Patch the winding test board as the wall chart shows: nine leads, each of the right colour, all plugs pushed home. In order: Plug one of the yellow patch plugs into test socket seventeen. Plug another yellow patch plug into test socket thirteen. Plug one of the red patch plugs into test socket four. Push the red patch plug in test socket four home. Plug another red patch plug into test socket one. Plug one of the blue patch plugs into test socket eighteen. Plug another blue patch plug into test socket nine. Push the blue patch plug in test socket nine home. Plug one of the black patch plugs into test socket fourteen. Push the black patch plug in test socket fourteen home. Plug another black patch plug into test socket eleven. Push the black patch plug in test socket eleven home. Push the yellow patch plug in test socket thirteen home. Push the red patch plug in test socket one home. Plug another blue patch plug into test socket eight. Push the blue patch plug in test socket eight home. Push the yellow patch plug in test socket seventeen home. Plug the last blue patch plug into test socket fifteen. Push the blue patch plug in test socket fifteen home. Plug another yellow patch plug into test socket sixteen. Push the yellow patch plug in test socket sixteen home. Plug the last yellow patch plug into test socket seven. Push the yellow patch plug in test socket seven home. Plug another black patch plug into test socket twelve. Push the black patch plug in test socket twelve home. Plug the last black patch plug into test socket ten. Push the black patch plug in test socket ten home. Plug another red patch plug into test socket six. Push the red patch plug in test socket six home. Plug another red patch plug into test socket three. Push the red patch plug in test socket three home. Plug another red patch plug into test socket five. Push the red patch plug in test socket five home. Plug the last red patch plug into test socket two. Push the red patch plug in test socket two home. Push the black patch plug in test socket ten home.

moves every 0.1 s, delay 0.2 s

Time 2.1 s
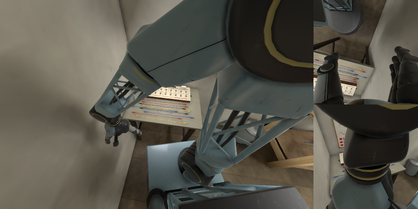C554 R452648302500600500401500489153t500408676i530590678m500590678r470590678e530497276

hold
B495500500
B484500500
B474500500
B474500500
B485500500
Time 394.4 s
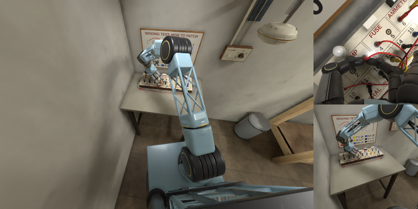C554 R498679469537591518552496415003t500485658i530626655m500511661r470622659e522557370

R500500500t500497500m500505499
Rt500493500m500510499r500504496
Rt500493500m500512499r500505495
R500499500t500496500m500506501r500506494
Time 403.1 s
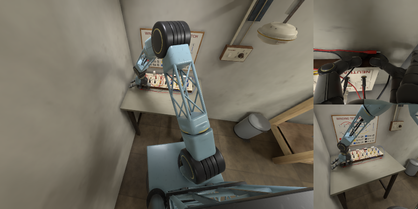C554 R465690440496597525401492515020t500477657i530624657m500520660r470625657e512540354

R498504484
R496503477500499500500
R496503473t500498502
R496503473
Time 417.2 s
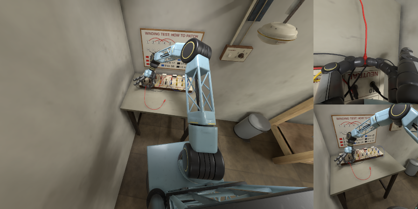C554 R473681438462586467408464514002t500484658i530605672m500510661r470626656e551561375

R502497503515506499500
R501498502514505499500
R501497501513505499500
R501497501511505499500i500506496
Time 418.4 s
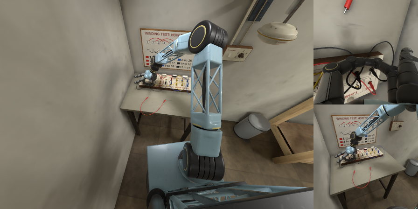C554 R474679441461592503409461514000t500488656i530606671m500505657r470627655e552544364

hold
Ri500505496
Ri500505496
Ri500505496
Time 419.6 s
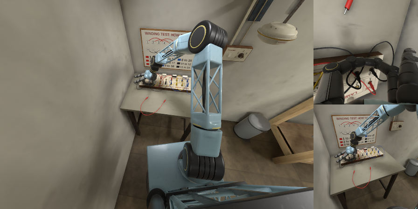C554 R474679441461592503409461514000t500488656i530611668m500505657r470627655e552544364

hold
hold
hold
hold
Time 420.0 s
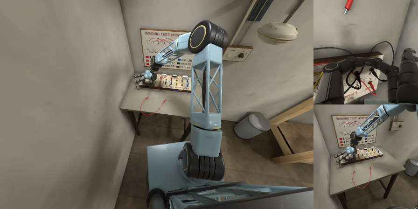C554 R474679441461592503409461514000t500488656i530611668m500505657r470627655e552544364

hold
hold
hold
hold
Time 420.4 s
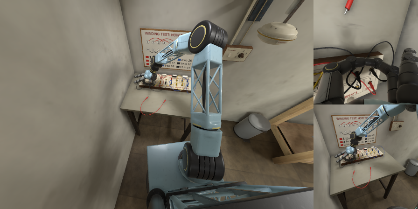C554 R474679441461592503409461514000t500488656i530611668m500505657r470627655e552544364

Ri500505496
hold
hold
Ri500505496
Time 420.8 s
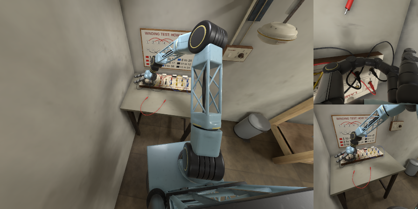C554 R474679441461592503409461514000t500488656i530611668m500505657r470627655e552544364

hold
hold
Ri500505496
hold
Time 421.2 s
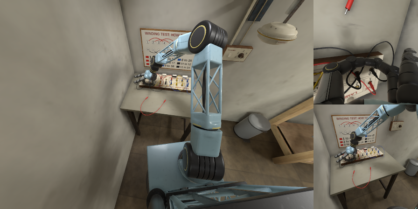C554 R474679441461592503409461514000t500488656i530612668m500505657r470627655e552544364

Ri500505496
Ri500505496
Ri500505496
Ri500505496
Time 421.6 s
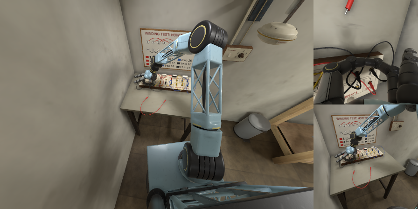C554 R474679441461592503409461514000t500488656i530612667m500505657r470627655e552544364

Ri500505496
Ri500505496
Ri500505496
Ri500505496
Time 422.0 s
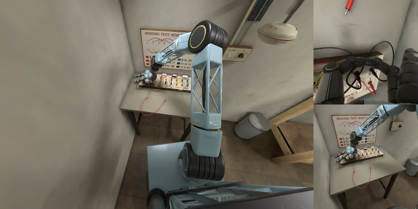C554 R474679441461592503409461514000t500488656i530614666m500505657r470627655e552544364

Ri500505496
Ri500505496
Ri500505496
Ri500505496
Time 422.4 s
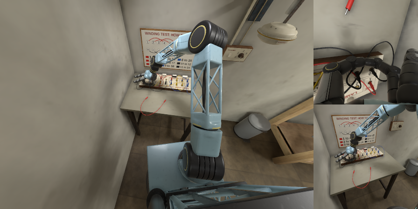C554 R474679441461592503409461514000t500488656i530618663m500505657r470627655e552544364

Ri500505496
Ri500505496
Ri500505496
hold
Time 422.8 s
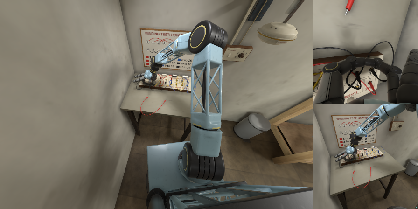C554 R475679441461592503409461514000t500488656i530622659m500505657r470627655e552544364

Ri500502498
hold
hold
R500495492500503498500t500497503i500498502m500507503r500498502
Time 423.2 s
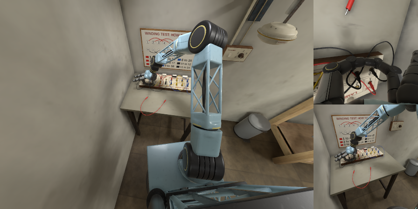C554 R474679441461592503409461514000t500488656i530626655m500505657r470627655e552544364

R500490483499507495500t500493503m500511503
R500482470499512492500t500490502m500514502e479467472
R500479461498516489500m500511501e471460462
R501477456497518488500
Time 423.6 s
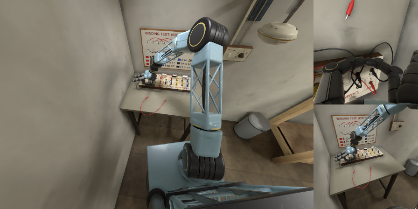C554 R475675434468594505408467524008t500483658i530625657m500514660r470625657e547535356

R500478456497519488500
R501485458496518488500
R501503462495515489500t500499500
R500520471495512491500
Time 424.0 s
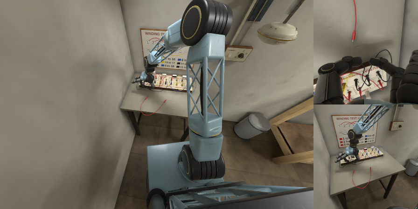C554 R476667418483598508413481547019t500478658i530625657m500520660r470625657e532520338

R500525485
R500519495499502498500
R501509499
R500503500
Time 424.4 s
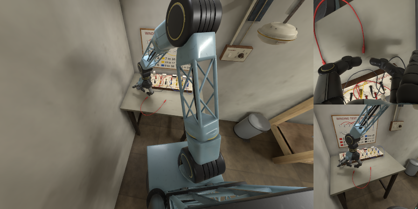C554 R476674408494600505420492559020t500478658i530625657m500520660r470625657e524521338

hold
R500500500
R500503500t500501500m500499500
R500512500t500502499i500499501m500496498r500499501
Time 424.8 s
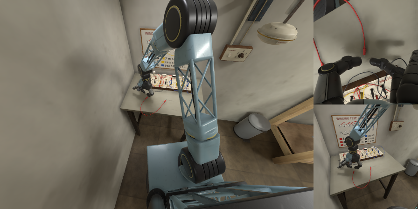C554 R476676408494600505420493559020t500478658i530625657m500520660r470625657e523522338

R500523500t500501500i500500499m500499500r500500499
R499531500t500502499i500499501m500497499r500499501
R499532500t500500501i500501499m500501501r500501499
R500527500i500504497r500504497
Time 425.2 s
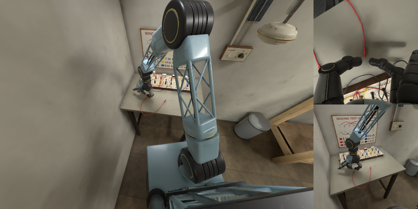C554 R476685408494600504420493559016t500479657i530622659m500518660r470622659e521526343

R501519500i500502498r500503497
R501510500r500501499
Rt500499502
Rm500499500
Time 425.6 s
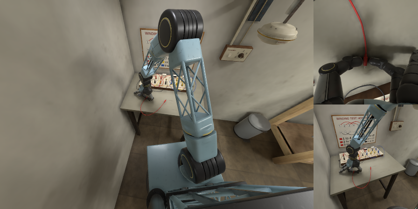C554 R476692408495600504420493559015t500480656i530624657m500519660r470625657e518530347

Rt500500502i500497503m500496499r500496503
Rt500503500i500493506m500491496r500494505
R499506501t500507498i500493506m500485492r500493506
R499504501t500511497i500492506m500481489r500492506
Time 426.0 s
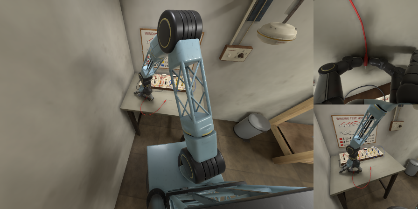C554 R476692408495600504420494560011t500481654i530622660m500515658r470621660e518530347

Ri500492506m500486493r500492506
Rt500510498i500492506r500492506
Rt500510497i500492505m500484492r500492505
Rt500511496i500492505m500483491r500492505
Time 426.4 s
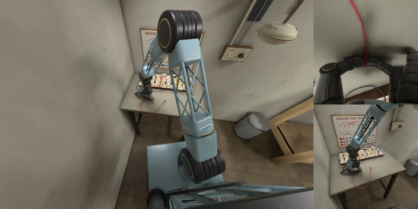C554 R476692408495600504420493559004t500484654i530613666m500511657r470613666e518530347

R499504500t500511496i500492505r500492505
R500502500i500492505r500492505
R500494500
R500482499500499501500t500511495i500492505m500482489r500492505
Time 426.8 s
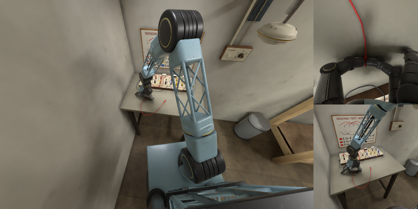C554 R476692408494600505420492559003t500484655i530609669m500511657r470609669e519530347

R500467500504496507500e521479482
R501462503505492512500t500513494i500496502m500479488r500496502e532477482
R501474508500490512500e536492499
R500488514495488511500e535507515
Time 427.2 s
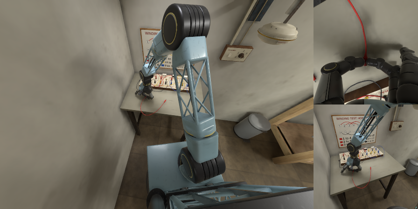C554 R475680409484598509418481554003t500485656i530601674m500511659r470600674e527523341

R500494517493487511500t500513492i500498501m500479486r500498500e531514522
R500493516493487511500e527516523
R500494519491484511500r500497501e523524528
R499497523488481511500e522536537
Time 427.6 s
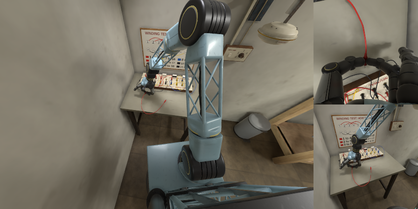C554 R475676414470596499413473542002t500486657i530599675m500511659r470597675e539527348

R500498526486479511500e517546543
R501505528486481509500e500550542
R501517529487485504500e479553539
R500523524491490500500e474546530
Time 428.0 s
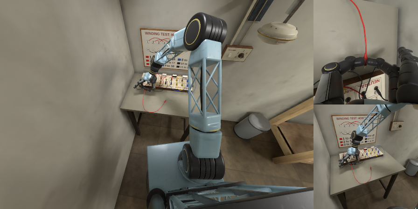C554 R475674423460588473409465522002t500486657i530598675m500511659r470595676e544544363

R501521517496495498500
R502513508499499498500t500514492i500499500m500478486
hold
R500501501
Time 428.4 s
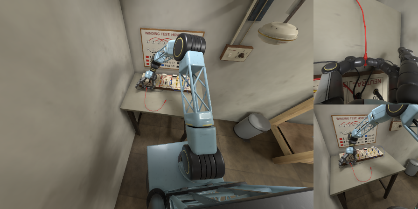C554 R475683432465584459406468514002t500486657i530597676m500511659r470595676e536558373

Ri500498501
hold
hold
hold
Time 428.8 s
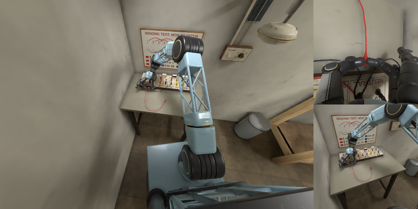C554 R475684432465584459406468514002t500486657i530595676m500511660r470595676e536558373

hold
Rt500514492i500513493r500513493
Ri500514492r500514492
Ri500514492r500514492
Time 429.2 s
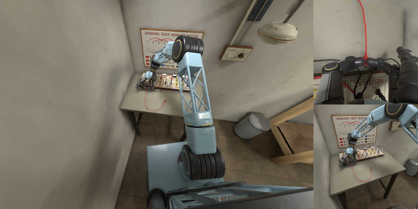C554 R475684432465584459406468514002t500486657i530595676m500511660r470595676e536558373

Ri500513491m500477485r500513491
Ri500513491r500513491
Ri500513490r500511491
Ri500510491r500508494
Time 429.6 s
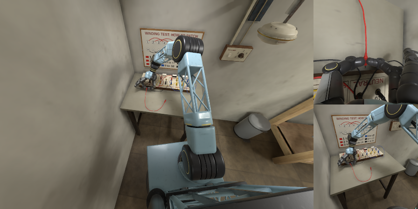C554 R475684432465584459406468514002t500486657i530616664m500511660r470616664e536558373

Ri500507494r500506495
hold
hold
R500499506
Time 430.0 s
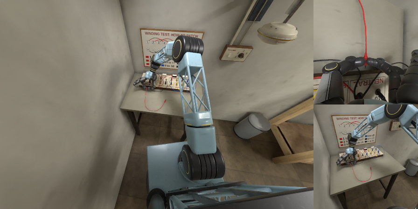C554 R475684432465584459406468514002t500486657i530627655m500511660r470624657e536558373

R500498512501500500500
R502496513503501501500
R504493510505502503500
R505492509508503503500
